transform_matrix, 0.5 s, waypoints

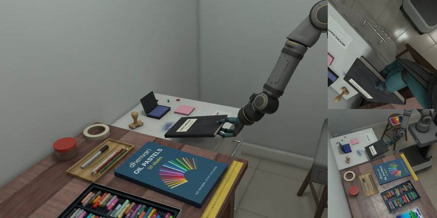R 519 47 779, 99 0 -15, -15 1 -99, 8, tips 12 27 105, 18 47 105, 2 48 104. Camera 146 1026 1390, 47 -76 -45, -86 -50 -6
matrix: -0.004 -0.147 0.989 0.519 -1.000 0.007 -0.003 0.047 -0.007 -0.989 -0.147 0.779; gripper: 0.008; thumb: 0.012 0.027 0.105; index: 0.018 0.047 0.105; middle: 0.002 0.048 0.104

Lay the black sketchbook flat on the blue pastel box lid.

matrix: -0.012 -0.135 0.991 0.519 -1.000 0.009 -0.011 0.054 -0.008 -0.991 -0.135 0.820; gripper: 0.000; thumb: 0.019 0.066 0.082; index: 0.016 0.021 0.090; middle: 0.004 0.037 0.099
